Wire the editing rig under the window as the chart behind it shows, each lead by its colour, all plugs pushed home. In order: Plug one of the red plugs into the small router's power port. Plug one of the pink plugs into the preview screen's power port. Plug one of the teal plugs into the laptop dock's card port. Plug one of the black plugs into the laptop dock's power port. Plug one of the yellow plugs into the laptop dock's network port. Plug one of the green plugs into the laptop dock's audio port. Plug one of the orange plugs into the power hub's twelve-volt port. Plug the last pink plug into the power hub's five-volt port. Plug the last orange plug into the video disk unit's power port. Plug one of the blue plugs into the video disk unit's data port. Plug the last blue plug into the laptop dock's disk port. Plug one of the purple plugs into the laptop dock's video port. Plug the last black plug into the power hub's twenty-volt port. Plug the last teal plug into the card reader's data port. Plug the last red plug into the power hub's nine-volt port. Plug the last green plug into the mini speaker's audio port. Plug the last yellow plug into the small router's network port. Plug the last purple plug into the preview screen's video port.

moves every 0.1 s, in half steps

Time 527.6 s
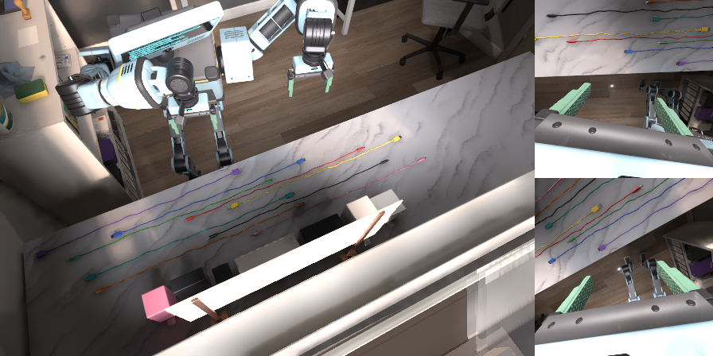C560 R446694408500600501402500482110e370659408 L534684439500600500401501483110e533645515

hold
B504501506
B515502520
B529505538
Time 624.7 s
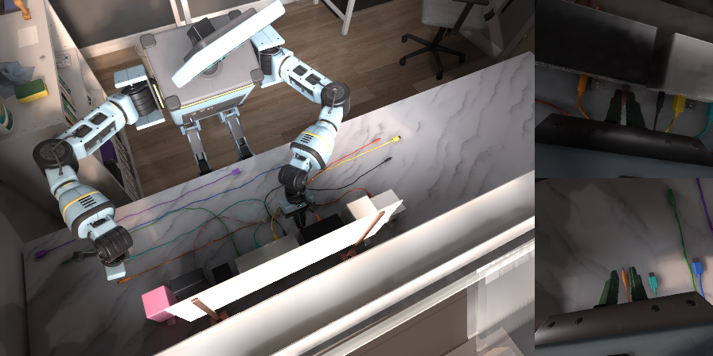C560 R381747304462591481456500590019e350686371 L532758351518591462410500457010e559693437

hold
R506514500 L507500485
R510530498500502500500 L511500478
R517552496500504500500 L511500478
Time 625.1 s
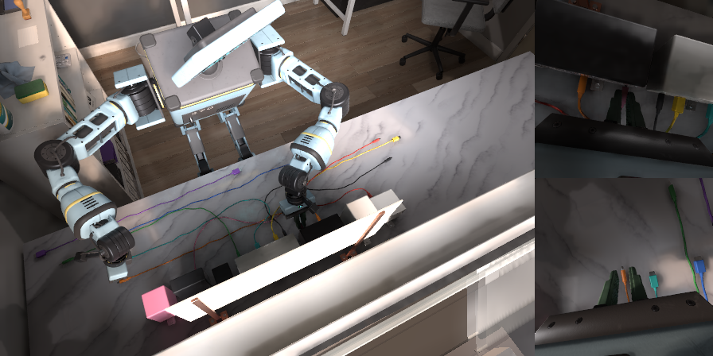C560 R381750304462591482457500590019e351687370 L533758350518591463410500457010e558693436

R520568496500504500500
R514566496 L504498493
R505552497 L501498498
R501532498e505508497
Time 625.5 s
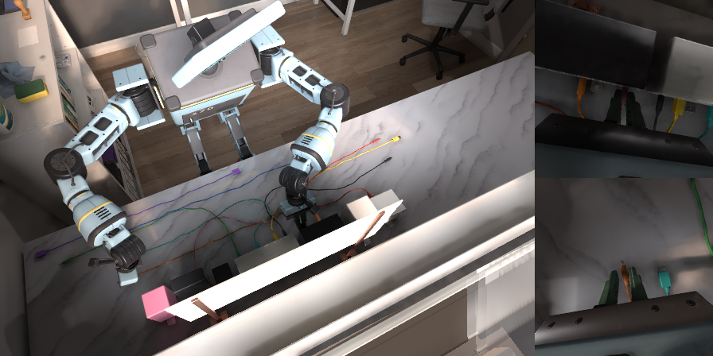C560 R384763303461591483458500591019e355692368 L533758350518591463410500457010e558693437

R500516500e504498498 L501498498
hold
hold
hold
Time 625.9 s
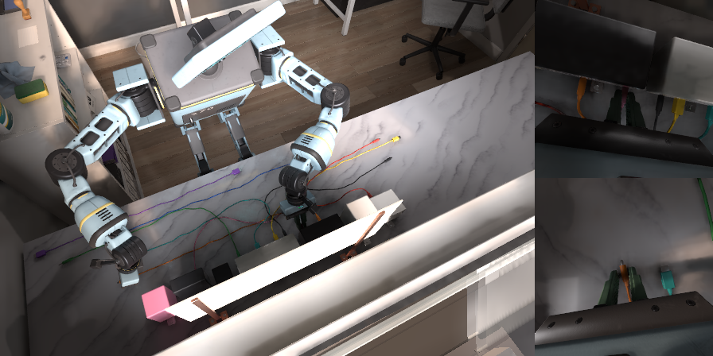C560 R384764303462591482459501591019e355692368 L533758350518591462410500457010e558693437

R499506502501500498481 L501498498500500500510
hold
R500506500502500501500
hold
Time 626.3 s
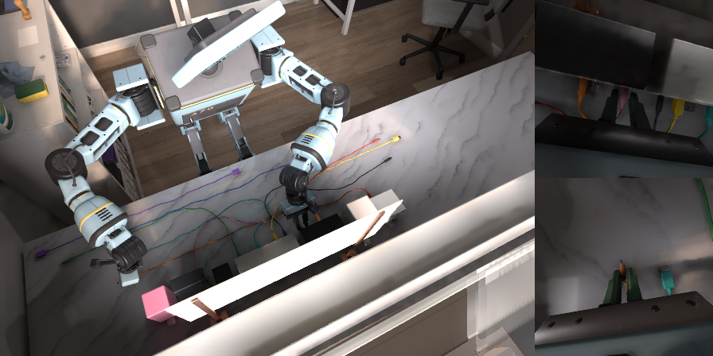C560 R384764303462591482459500591009e355692368 L533757350518591462410500457020e558693437

R500504500
R500500500 L500500500
R500492500 L499494502
R500472500 L495482509
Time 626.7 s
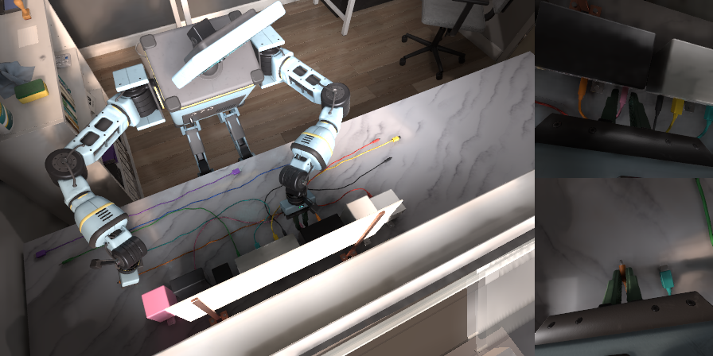C560 R384764303461591483459500591009e355692368 L533757350518591462410500457020e559693437

R504450501500498500500 L491470519
R516444509500492500500 L490460536
R535448514500486500500 L491456553
R563464528500474500500 L505460571
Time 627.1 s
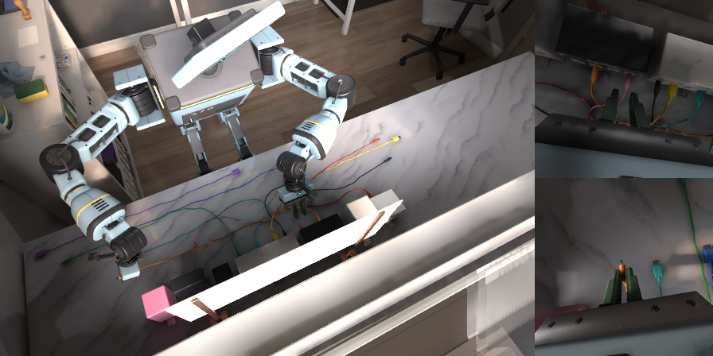C560 R390752306463591479451500587009e354688369 L531748359518590461410500457020e563688442

R589482538500462500500e515480497 L520470578e547476559
R602494544500456500500e525482493 L531480574e543478564
R608498546501454498500e532484491 L533486566
R610500547501454498500 L523492544
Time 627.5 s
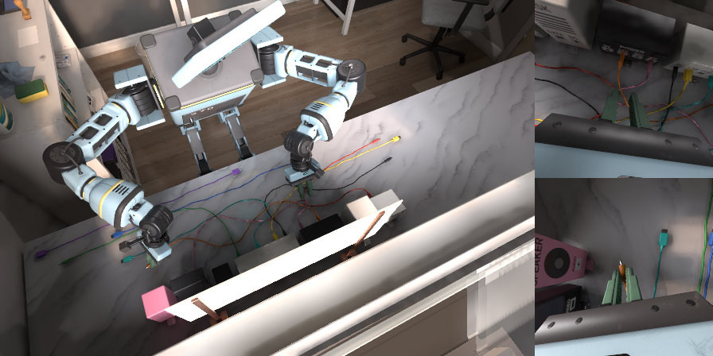C560 R412750316472591468425500566009e359684367 L537743374518590461410500457020e572684455

R610500547500454500500 L511496520
R610500547500454500500 L505500507
R610500547501452498500e553492488
R608498549503452500500e556486490
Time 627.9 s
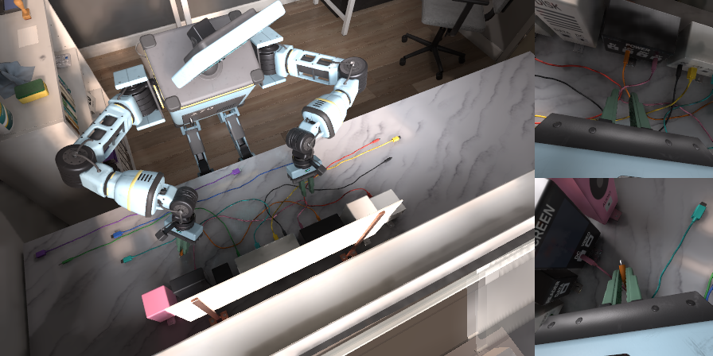C560 R436750326485591461407500536009e369683365 L538743376518591462410500457020e574684458

R608498549500454500500e560488491
R608500549500454500500e563498491
R611500549501454498500e566500494
R611498549501454498500e568496498
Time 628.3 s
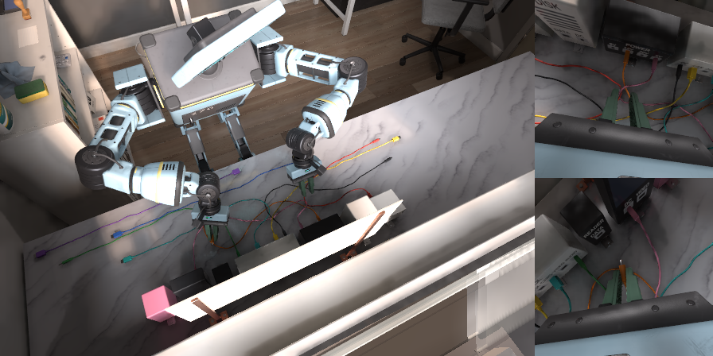C560 R460750337499591458400500502009e384681363 L538743376518591462410500457020e573684458

R608500549500452500500e568496501
R608498549500452500500 L500498500
R605500546501456498500
R593502533501464498500
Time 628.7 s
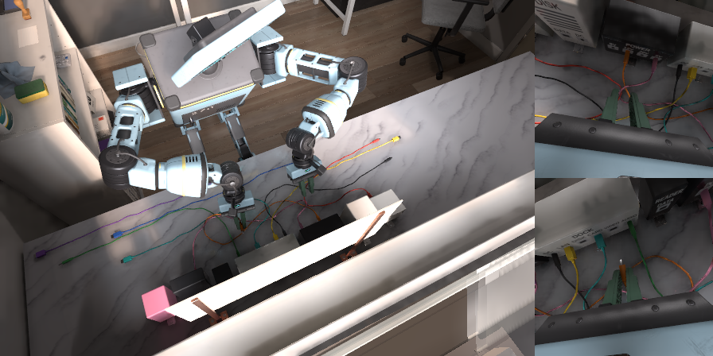C560 R483750347513591461405500468009e399682363 L538743376518591462410500457020e573684458

R575502517500470497500e549504508
R549504498498482499500e534506506
R527504484500492500500e521510503
R513504482e510508501
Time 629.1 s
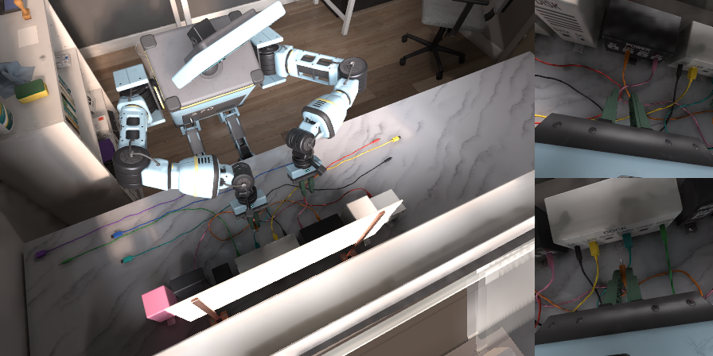C560 R493751347518591462410500457009e407684364 L538743376518591462410500457020e573684458

R506500490
hold
hold
R498500499
hold
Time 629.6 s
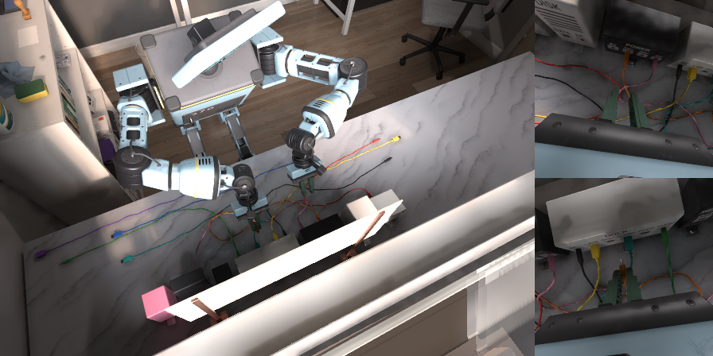C560 R493751346518591462410500457009e408684365 L538743376518591462410500457020e573684458

hold
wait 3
B500501500
B500504500
B500507500
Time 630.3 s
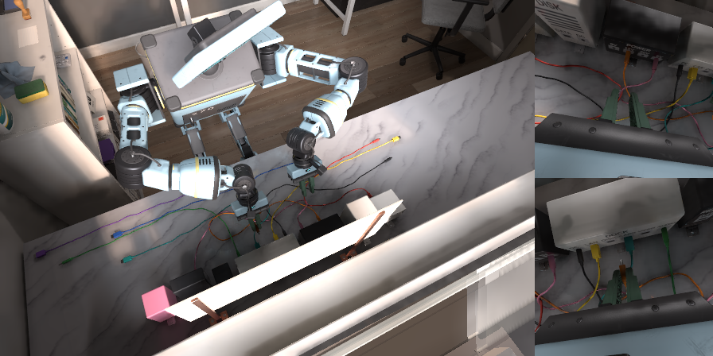C560 R494751346518591462410500457009e408684365 L539743376519591462410500457020e574684458

B500511500
B500516500
B500520500
B501522500
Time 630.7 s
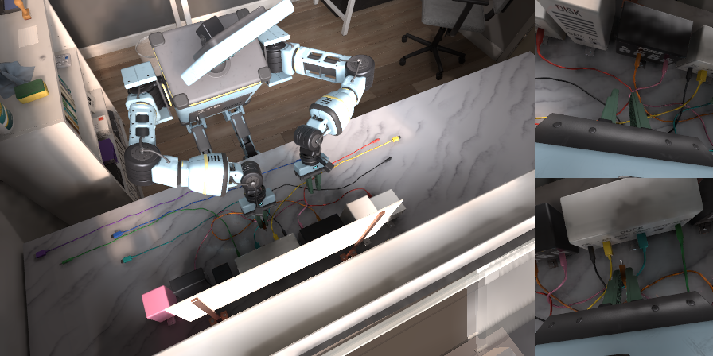C560 R501751349518591462410500457009e414684368 L545743379518591462410500457020e580684461

B501525500
B500528500
B500531500
B500533500
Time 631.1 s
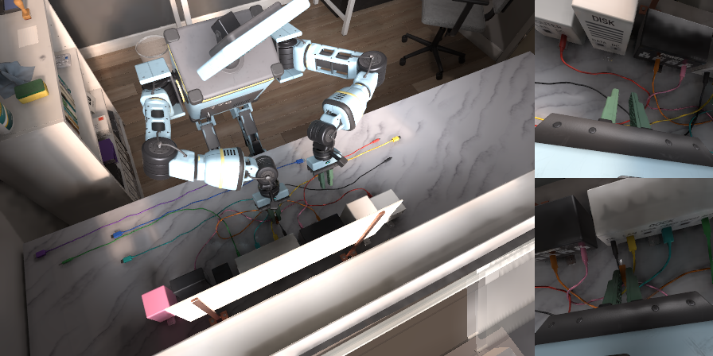C560 R512751354518591462410500457009e425684372 L557743385518591462410500457020e591684466

B501535500
B501537500
B501538500
R502500501 B500538500
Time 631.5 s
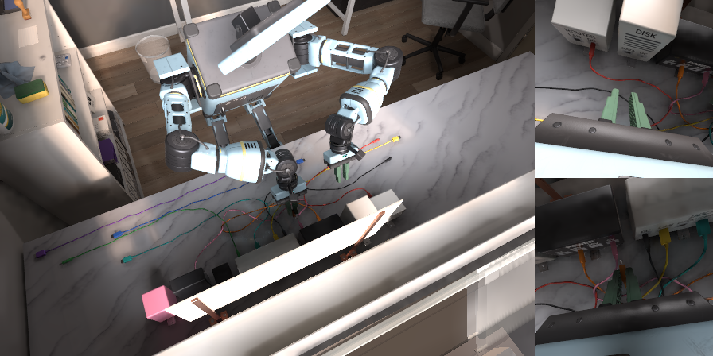C560 R527751361518591462410500457009e440684379 L572743391518591462410500457020e605684472

B500538499
B500538499
B501537500
B501536500
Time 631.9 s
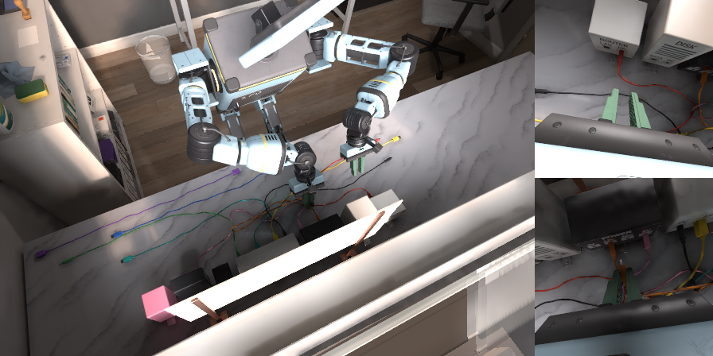C560 R542751368518591462410500457009e455684386 L587743398518591462410500457020e620684479

B501535500
B500533500
B500531500
B500528500
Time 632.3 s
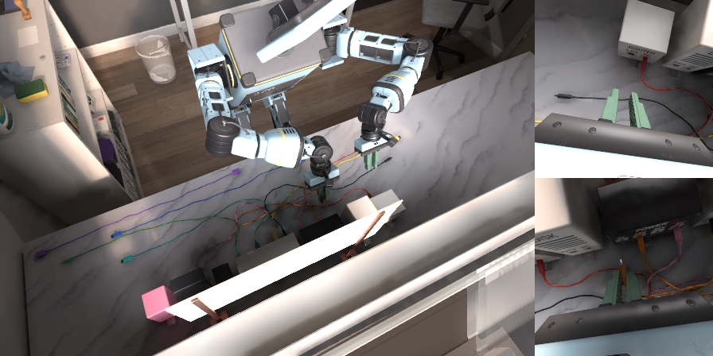C560 R555751374518591462410500457009e468684392 L599743404518591462410500457020e634684485

B500525500
B500522500
B501519500
B501516500
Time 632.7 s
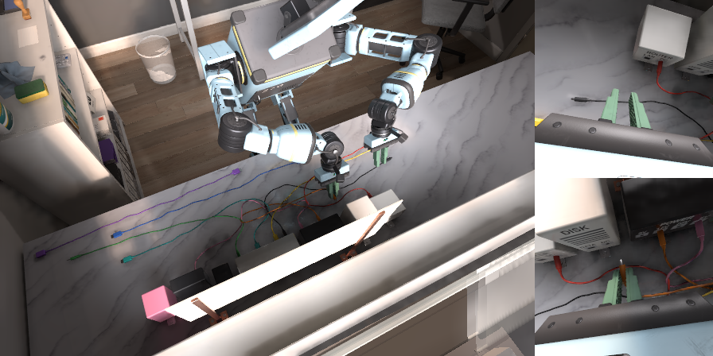C560 R563751378518591462410500457009e477684396 L608743408518591462410500457020e643684489

B500512500
B500507500
B500503500
hold
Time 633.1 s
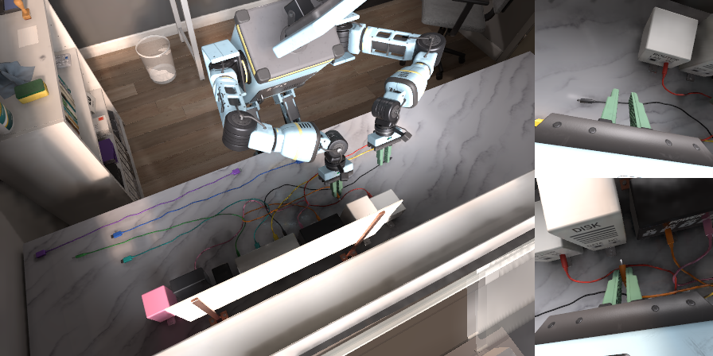C560 R566751379518591462410500457009e480684398 L610743409518591462410500457020e646684491

hold
hold
hold
hold
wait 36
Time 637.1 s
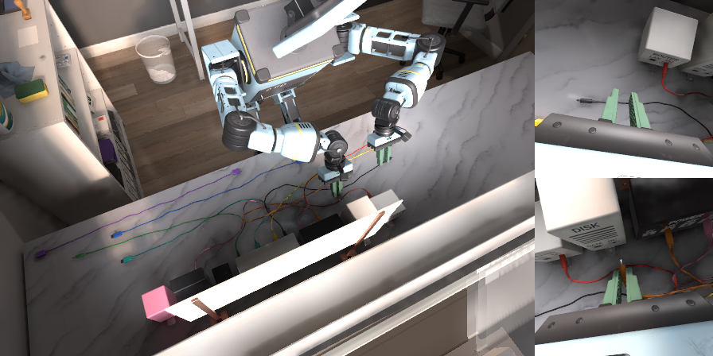C560 R566751379518591462410500457009e480684398 L610743409518591462410500457020e646684491

hold
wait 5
R505506494
R510512488
R517522480
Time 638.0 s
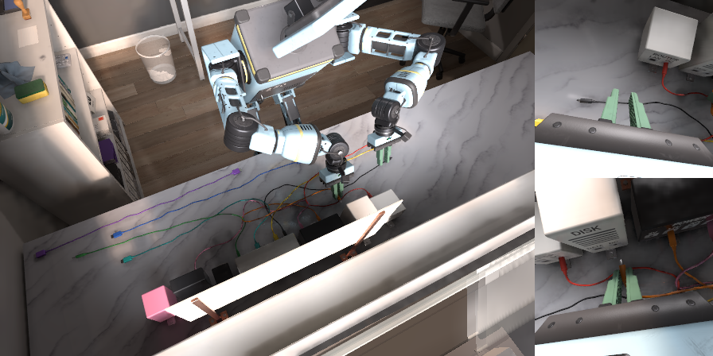C560 R567753377518591462409500457009e481685398 L610743409518591462410500457020e646684491

R522526474498500499500
R521524476
R514516483
R509508487
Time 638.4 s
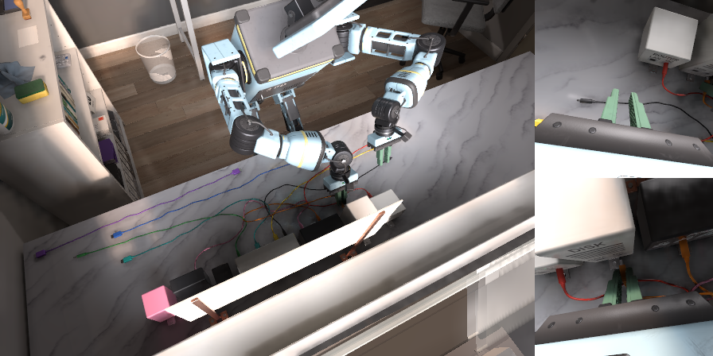C560 R571757372518591462410500457009e485690398 L610743409518591462410500457020e646684490

R506502487
R506500487
R506500487
R505500491
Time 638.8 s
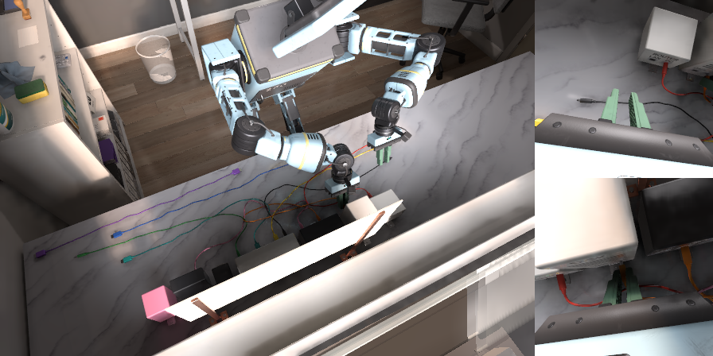C560 R572757370518591462409500457009e487691399 L610743409518591462410500457020e646684490

hold
hold
R506500487
R510500479
R510500479
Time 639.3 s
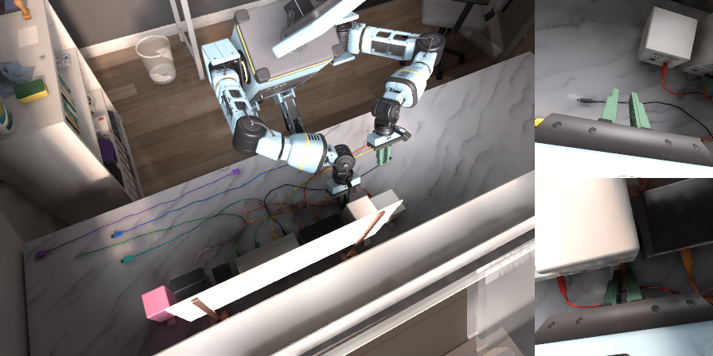C560 R572757369517591463409500457009e488691399 L610743409518591462410500457020e646684491

hold
R502500494
R500500500e497488500
R499500502e497488500
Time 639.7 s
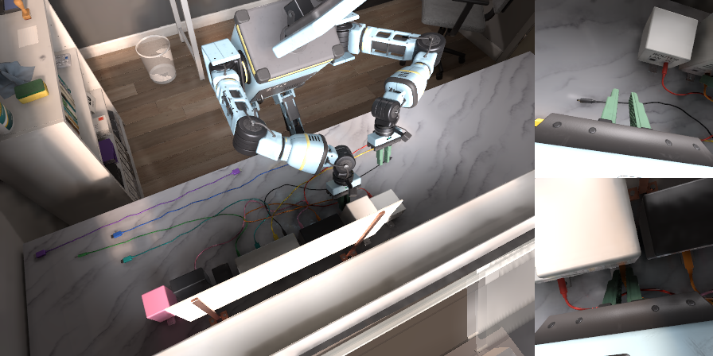C560 R573757369518591462410500457010e488691399 L610743409518591462410500457020e646684491

Re500496500
hold
hold
hold
hold
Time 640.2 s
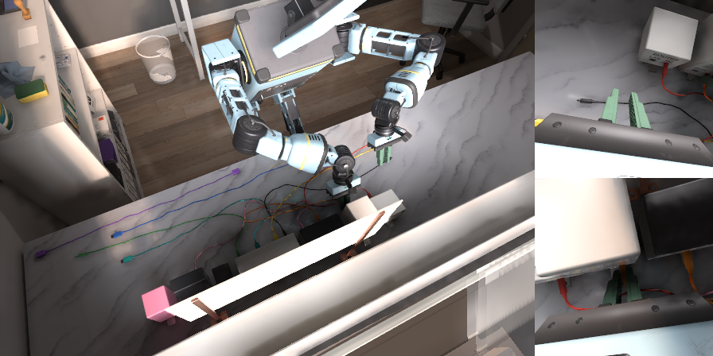C560 R573757369518591462410500457010e488690399 L610743409518591462410500457020e646684491

R499500502500500500515
hold
R500498500
hold
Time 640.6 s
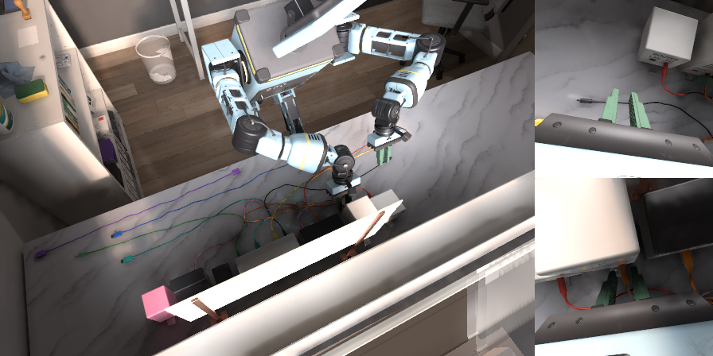C560 R573757369518591462410500457025e488690399 L610743409518591462410500457020e646684491

R500498500
R499494502
R496484507
R491470519
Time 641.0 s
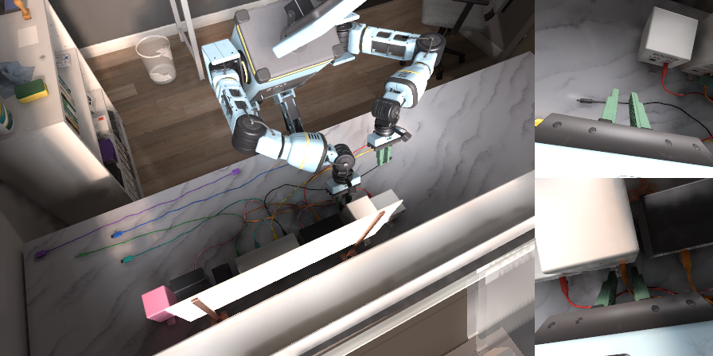C560 R572755369518591462410500457025e487689399 L610743409518591462410500457020e646684491

R484462534500496500500
R475458550500490500500
R467466559502478501500
R463480561502462501500
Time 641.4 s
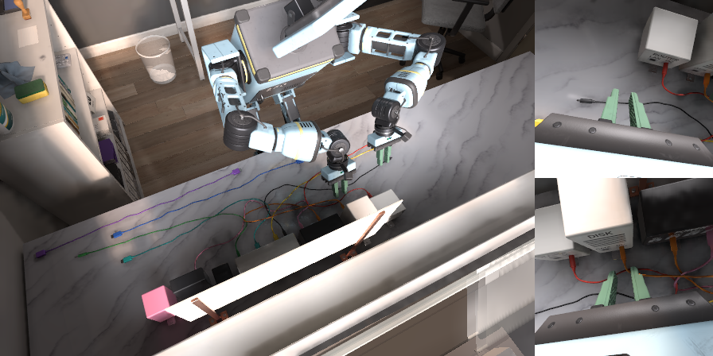C560 R567747379522590463414500450025e479683398 L610743409518591462410500457020e646684491

R460494561502450501500e434488491
R460498561500444500500e430492492
R459500560502442501500e431500494
R459502560502440501500e435504496
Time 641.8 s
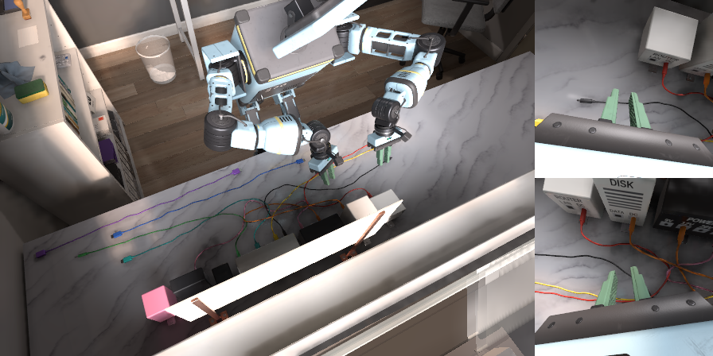C560 R559746392534591474440500420025e465682396 L610743409518591462410500457020e646684491

R459502560503440500500e438506499
R458502561503442500500
R458500561500442500500
R458502561500440500500
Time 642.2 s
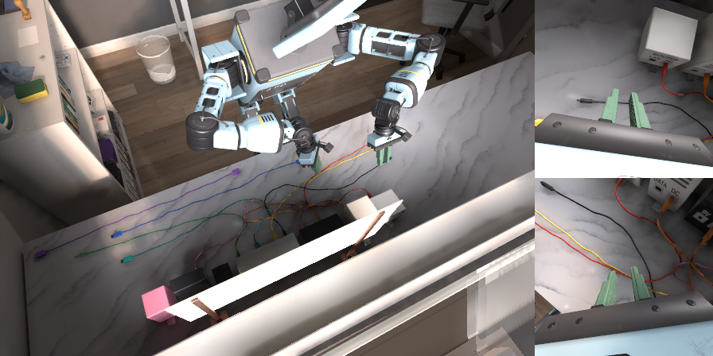C560 R549746405542591491480499402025e451684396 L610743409518591462410500457020e646684491

R458502561502440501500
R456502560502442501500e461510506
R459500557502446501500e466508505
R462500549502450501500e475508505
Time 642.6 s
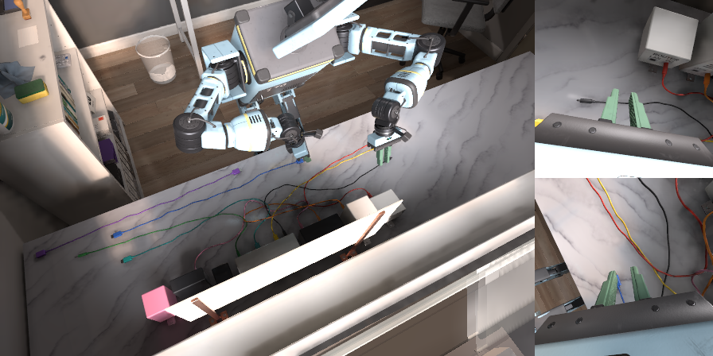C560 R540746418541591510524500403025e442686397 L610743409518591462410500457020e646685491

R470502538500462500500e480504504
R483502522500478500500
R492500509502490501500
R499500502
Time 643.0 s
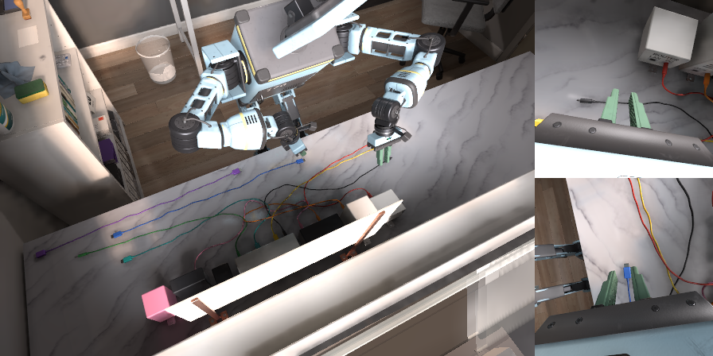C560 R536747424538591518542500409025e440687398 L610743409518591462410500457020e646684491

hold
hold
hold
hold
R498512499500504500500
